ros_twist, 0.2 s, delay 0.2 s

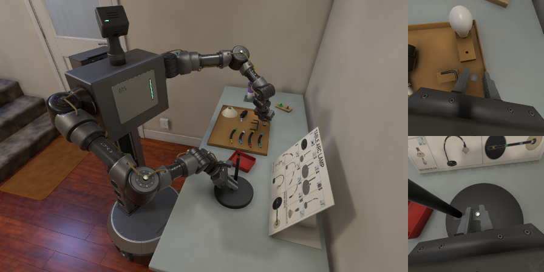R 572 105 42, 60 36 -71, 52 -85 1, 17. L 472 672 45, 2 54 -84, 100 -5 0, 31. Base. Camera 857 -533 863, -46 64 -62, 81 59 0

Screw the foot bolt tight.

right_twist: {linear: {x: -0.001, y: 0.001, z: 0.000}, angular: {x: -0.01, y: -0.02, z: 1.89}}
right_gripper: {position: 0.017}
left_twist: {linear: {x: 0.000, y: 0.000, z: 0.000}, angular: {x: 0.00, y: 0.00, z: 0.00}}
left_gripper: {position: 0.031}
cmd_vel: {linear: {x: 0.000, y: 0.000}, angular: {z: 0.00}}
